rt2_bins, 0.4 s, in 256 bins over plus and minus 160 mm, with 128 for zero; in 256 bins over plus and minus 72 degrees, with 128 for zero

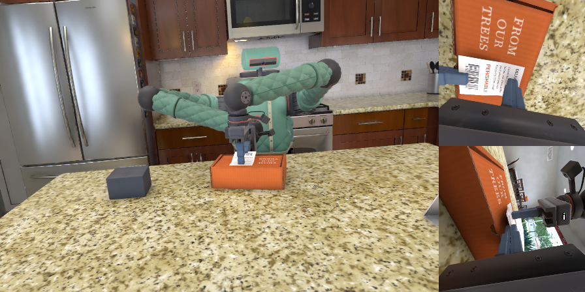R 865 -65 1005, 98 -12 -17, 17 -2 99, 0. L 957 -75 1002, 0 0 -100, 99 -12 0, 0. Base. Camera 1951 -3 1307, -96 -14 -24, -12 99 -8

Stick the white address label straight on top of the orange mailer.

0 128 128 129 128 128 128 220 128 128 128 128 128 128 254 128 128 128
